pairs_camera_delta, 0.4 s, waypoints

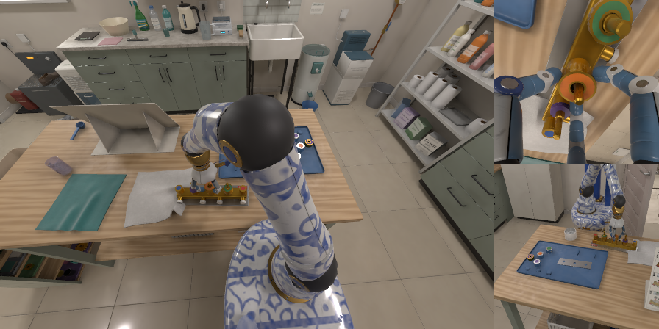R -152 88 713, 0 59 81, -11 80 -58, 41, tips 0 -28 146, 26 15 146, -23 13 146. Base. Head -4 54. Camera 1588, 0 -59 -81

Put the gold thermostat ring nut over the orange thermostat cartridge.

position x=+0 y=+5 z=+7 rotation rx=+0.1 ry=+0.0 rz=+0.0 grip=-15 thumb thumb_x=+0 thumb_y=+6 thumb_z=-2 index index_x=-8 index_y=-6 index_z=-3 middle middle_x=+6 middle_y=-4 middle_z=-2 | base forward=+0 left=+0 turn_left=+0.0
